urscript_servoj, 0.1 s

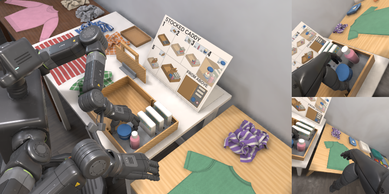R joints 47 119 -7 119 113 -71 23, 359 -403 1077, 0 0 -100, 100 0 0, 96, tips 15 -12 123, 21 106 124, 4 106 125, -13 107 122, -28 104 102. L joints 120 -4 -92 106 72 -91 104, 395 -139 925, 0 0 -100, -99 10 0, 72, tips 15 -4 124, 24 -90 126, 6 -91 125, -10 -41 66, -21 -39 60. Torso joints 176. Base. Camera 281 -717 1805, 22 62 -76, 94 -33 1
servoj([0.8238, 2.0689, -0.1266, 2.0774, 1.9683, -1.2408, 0.4060]) # right
rq_move(0) # right
set_thumb([0.015, -0.012, 0.123]) # right
set_index([0.021, 0.106, 0.124]) # right
set_middle([0.004, 0.106, 0.125]) # right
set_ring([-0.013, 0.107, 0.122]) # right
set_little([-0.028, 0.104, 0.102]) # right
servoj([2.0875, -0.0670, -1.6004, 1.8424, 1.2574, -1.5810, 1.8237]) # left
rq_move(64) # left
set_thumb([0.015, -0.004, 0.124]) # left
set_index([0.024, -0.090, 0.126]) # left
set_middle([0.006, -0.091, 0.125]) # left
set_ring([-0.010, -0.041, 0.066]) # left
set_little([-0.021, -0.039, 0.060]) # left
set_torso([0.176])
set_base([0.000, 0.000, 0.0000])

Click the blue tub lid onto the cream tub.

rq_move(88) # left
set_thumb([0.015, -0.009, 0.124]) # left
set_index([0.024, -0.087, 0.126]) # left
set_middle([0.006, -0.085, 0.125]) # left
set_base([0.000, 0.000, 0.0003])
